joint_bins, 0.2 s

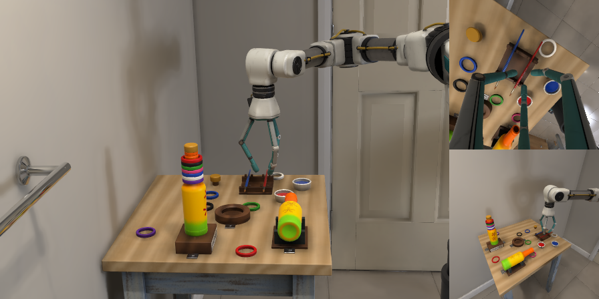R joints 87 55 -82 124 85 -93 -114, 526 -210 61, 0 0 -100, -100 -4 0, 36, tips 0 -25 200, 21 12 200, -21 12 200. Torso joints 251. Camera 337 1419 636, 17 -94 -30, -98 -17 -5

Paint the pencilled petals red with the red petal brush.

126 128 127 127 125 130 127 53 128 128 128 128 128 128 128 128 128 128
